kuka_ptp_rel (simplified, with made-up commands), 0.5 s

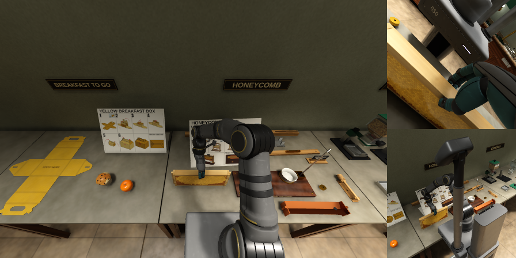R joints 2 41 25 97 -2 80 -156, 361 120 129, -1 0 -100, -100 1 1, 22, tips 13 23 104, 19 58 105, 5 58 105. Torso joints 590. Base. Head 0 45. Camera 22 159 785, 71 0 -71, 0 -100 0

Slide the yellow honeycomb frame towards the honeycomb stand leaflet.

PTP_REL {A1 -1.55, A2 -0.40, A3 -1.97, A4 -0.06, A5 1.15, A6 0.01, A7 -0.95}
GRIP(31.3)
SET_thumb({thumb_x -2.9, thumb_y -28.5, thumb_z 8.2})
SET_index({index_x 1.3, index_y 16.7, index_z 3.3})
SET_middle({middle_x 0.9, middle_y 16.7, middle_z 4.4})
